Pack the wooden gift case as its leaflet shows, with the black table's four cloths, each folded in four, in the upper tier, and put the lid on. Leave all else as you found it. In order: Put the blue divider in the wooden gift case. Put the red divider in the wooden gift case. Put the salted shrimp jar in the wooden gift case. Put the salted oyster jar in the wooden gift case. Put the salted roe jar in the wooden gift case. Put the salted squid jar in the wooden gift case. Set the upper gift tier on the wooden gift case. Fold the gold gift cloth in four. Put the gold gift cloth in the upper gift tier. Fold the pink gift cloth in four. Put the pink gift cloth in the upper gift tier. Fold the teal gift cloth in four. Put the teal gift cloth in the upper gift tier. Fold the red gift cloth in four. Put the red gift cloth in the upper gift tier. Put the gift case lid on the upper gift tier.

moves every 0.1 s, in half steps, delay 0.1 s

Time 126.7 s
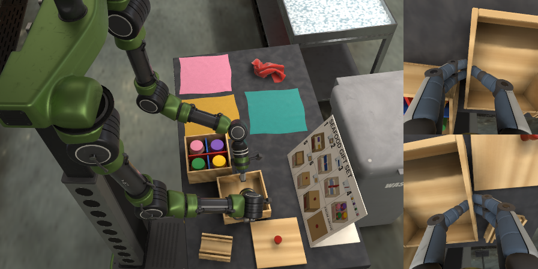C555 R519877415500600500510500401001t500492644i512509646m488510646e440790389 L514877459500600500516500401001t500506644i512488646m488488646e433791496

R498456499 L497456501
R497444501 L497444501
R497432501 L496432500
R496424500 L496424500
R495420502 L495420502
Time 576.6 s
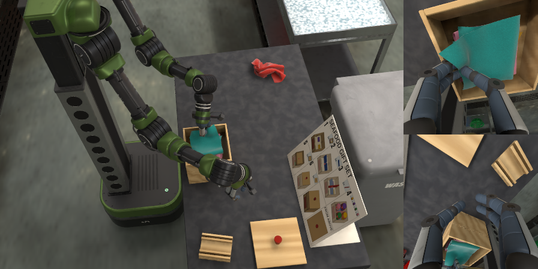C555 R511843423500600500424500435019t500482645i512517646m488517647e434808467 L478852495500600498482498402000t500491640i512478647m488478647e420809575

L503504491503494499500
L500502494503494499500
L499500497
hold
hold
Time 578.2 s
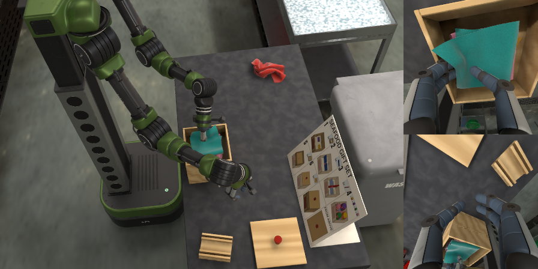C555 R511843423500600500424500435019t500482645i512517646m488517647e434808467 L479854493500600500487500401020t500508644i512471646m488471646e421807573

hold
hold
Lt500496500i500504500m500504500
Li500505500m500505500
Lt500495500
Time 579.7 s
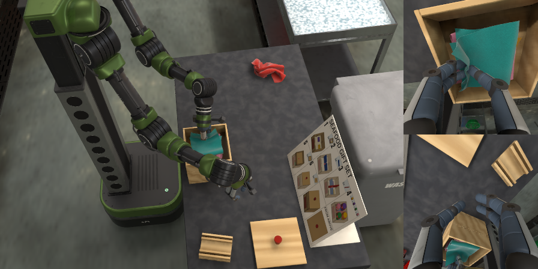C555 R511843423500600500424500435019t500482645i512517646m488517647e434808467 L479854493500600500487500401000t500502646i512486647m488486647e421807573

Li500505500m500505500
Li500506500m500506500
Li500506499m500506499
Li500507499m500507499
Li500507499m500508499
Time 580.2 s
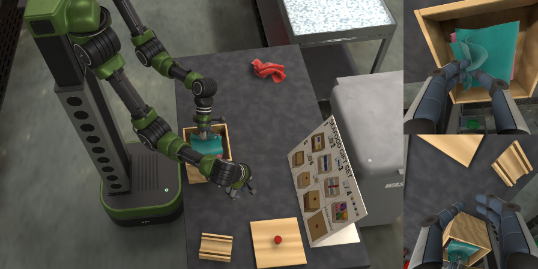C555 R511843423500600500424500435019t500482645i512517646m488517647e434808467 L479854493500600500487500401000t500504646i512490648m488490648e421807573

Li500507499
Li500508499m500509499
Lt500492496i500506497m500507497
Lt500487494i500509495m500510495
Lt500483492i500512494m500512494
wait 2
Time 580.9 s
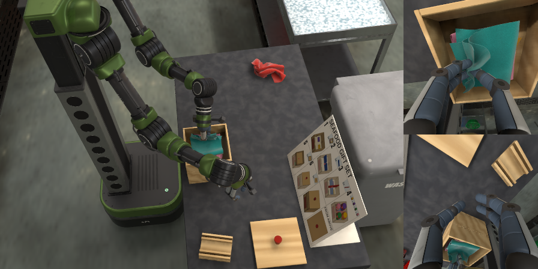C555 R511843423500600500424500435019t500482645i512517646m488517647e434808467 L479854493500600500487500401000t500506647i512494648m488493648e421807573

L498494499
L500488496
L500478489500498500500
L500472483500496500500
L501466479500494500500
L502466477
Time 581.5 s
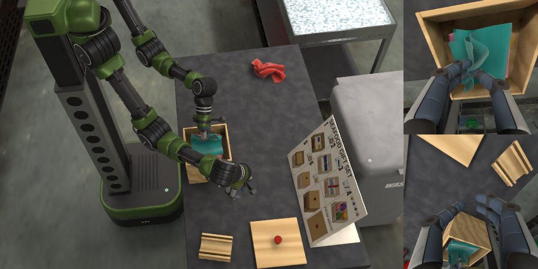C555 R511843423500600500424500435019t500482645i512517646m488517647e434808467 L479851491500600500488500401000t500505647i512494648m488493648e422806571

L503466475500494500500
L504468472
L503470469498494499500
L504472467
L504474467
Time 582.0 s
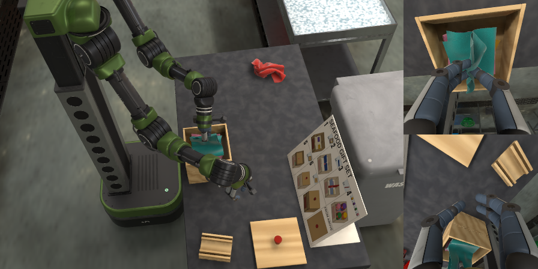C555 R511843423500600500424500435019t500482645i512517646m488517647e434808467 L480844484500600500492500400000t500505647i512494648m488493648e424803566

L504478465500498500500
L504482465
L503488469
L502492477
L500498487
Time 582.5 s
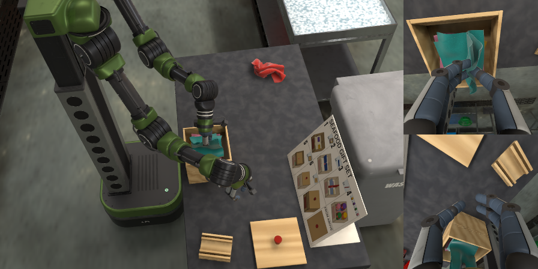C555 R511843423500600500424500435019t500482645i512517646m488517647e434808467 L481840478500600500493500400000t500505647i512494648m488493648e427797561

L497508501
L497516514
L495526524
L496530528
L493532530
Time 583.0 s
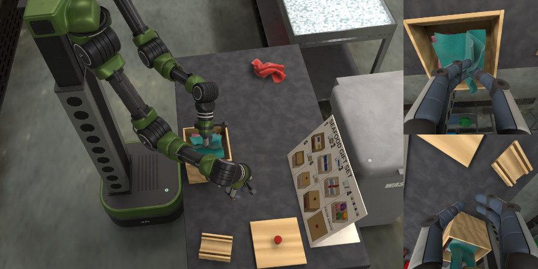C555 R511843423500600500424500435019t500482645i512517646m488517647e434808467 L481843478500600500493500400000t500505647i512494648m488493648e427798561

L493530530500502500500
L493528530
L496524528500504500500
L497522526
L495518524
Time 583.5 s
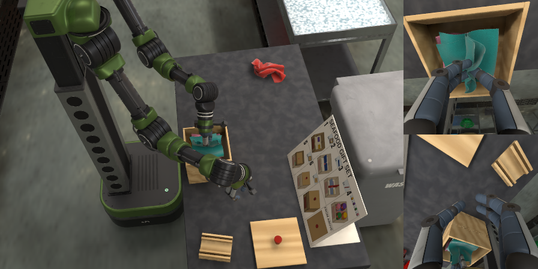C555 R511843423500600500424500435019t500482645i512517646m488517647e434808467 L480849483500600500492500400000t500505647i512494648m488493648e425802566

L494518521500502500500
L495514519
L496510516
hold
hold
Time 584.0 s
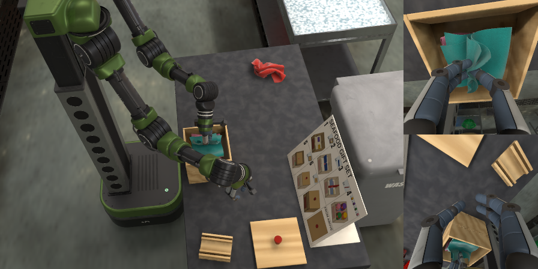C555 R511843423500600500424500435019t500482645i512517646m488517647e434808467 L480853488500600500490500400000t500505647i512494648m488493648e423804569

L497500503
hold
hold
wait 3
Lt500485493i500496500m500497500
hold
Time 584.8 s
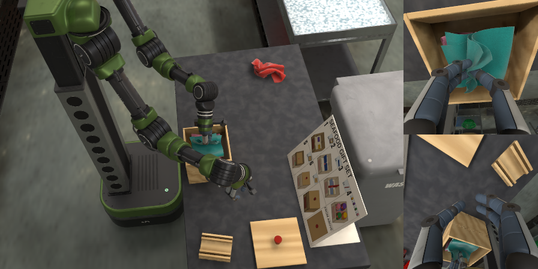C555 R511843423500600500424500435019t500482645i512517646m488517647e434808467 L480853488500600500490500400000t500505647i512494648m488493648e423805569

Lm500497500
Li500496500m500496500
Li500496499m500496499
Li500496499m500496499
Li500497499m500496499
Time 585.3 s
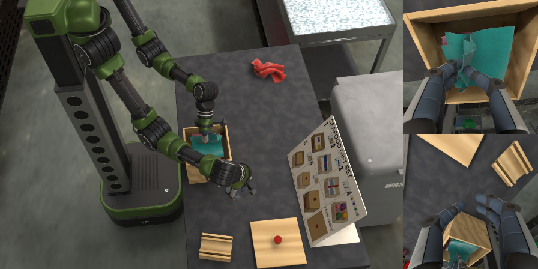C555 R511843423500600500424500435019t500482645i512517646m488517647e434808467 L480853488500600500490500400000t500494642i512483649m488482649e423805569

Li500497499m500497499
Li500497499m500497499
Li500497499m500497499
hold
Lm500499499
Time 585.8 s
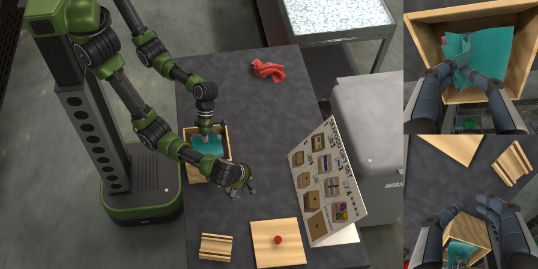C555 R511843423500600500424500435019t500482645i512517646m488517647e434808467 L480853488500600500490500400000t500491640i512479647m488478648e423805569

hold
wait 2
Li500496499m500495499
Li500494500m500494500
Li500494500m500494500
Li500493501m500493501
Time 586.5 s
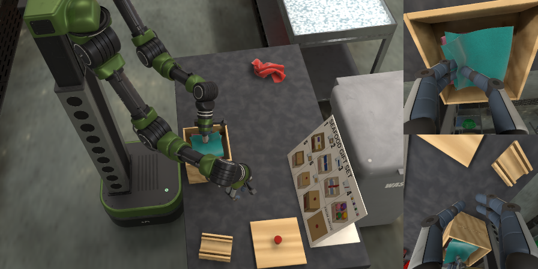C555 R511843423500600500424500435019t500482645i512517646m488517647e434808467 L480853488500600500490500400000t500491640i512474647m488473647e423805569

Li500493500m500493500
Li500494500m500494500
Li500494500m500494500
Li500494500m500494500
Li500494500m500494500
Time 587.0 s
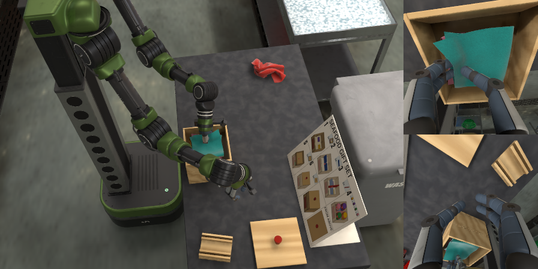C555 R511843423500600500424500435019t500482645i512517646m488517647e434808467 L480853488500600500490500400009t500491640i512465647m488464647e423805569

hold
hold
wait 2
L499496504503502499500
L499494504507502498500
L497488508513500499500
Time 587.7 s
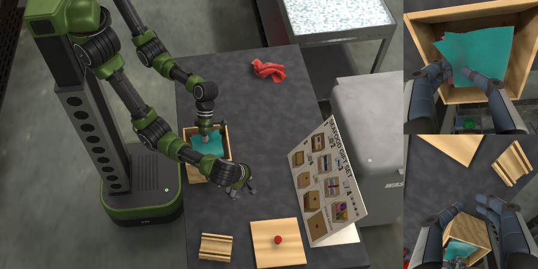C555 R511843423500600500424500435019t500482645i512517646m488517647e434808467 L480853488500600500490500400014t500491640i512460647m488459647e423805569

L495484509518500498500
L496476511518498498500
L496470511513498499500
L497464514
L497462514502496501500
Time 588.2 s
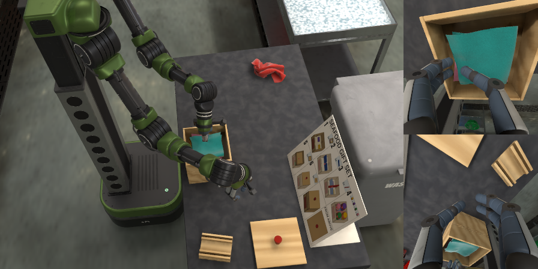C555 R511843423500600500424500435019t500482645i512517646m488517647e434808467 L480850490501599511491511401014t500491640i512460647m488459647e424802566

L497464514498496499500
L498466512
L497474509498498499500
L498480506
hold
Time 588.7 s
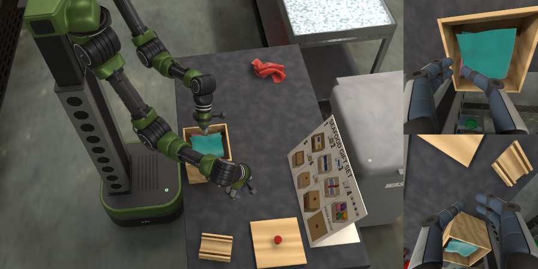C555 R511843423500600500424500435019t500482645i512517646m488517647e434808467 L480843492501599511493511401014t500491640i512460647m488459647e424803567

L497494503
hold
hold
hold
L497496514499498497500t500514504i500517500m500518500
L498492529500498496500t500530505
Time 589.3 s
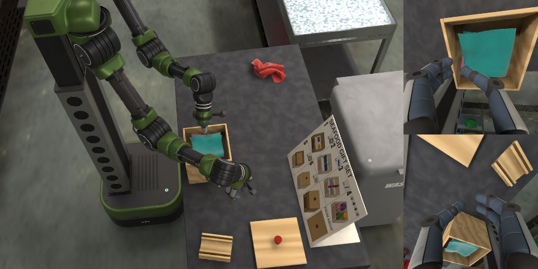C555 R511843423500600500424500435019t500482645i512517646m488517647e434808467 L480842492501599511493511401014t500491640i512460647m488459647e424803567

L498488557502496490500
L497486582504496484500t500521502i500506499m500506499
L500486604503496480500
L500490615504496478500
L503498620506496479500
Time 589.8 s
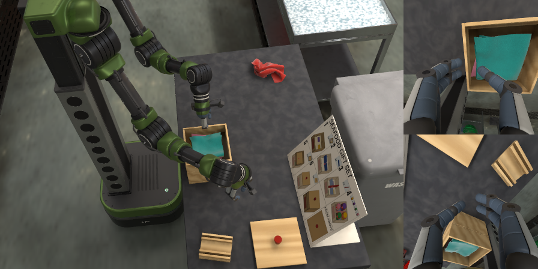C555 R511843423500600500424500435019t500482645i512517646m488517647e434808467 L480840504509599512496512401028t500522646i512476647m488477647e419809575

L504508621507494481500
L506516622509496482500
L509522621509496482500
L509524621509496482500
L509524621508496484500
